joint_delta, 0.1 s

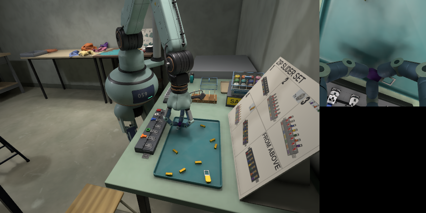R joints 6 36 111 0 26 48, 445 -48 38, 0 -1 -100, 59 -81 1, 15, tips 0 -15 132, 14 8 132, -14 7 132. Torso joints 288. Base. Camera 877 -403 433, -75 46 -48, 56 82 -8

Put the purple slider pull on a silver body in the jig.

R549489496520520229485t500501499i497499498m504498498 B500500500
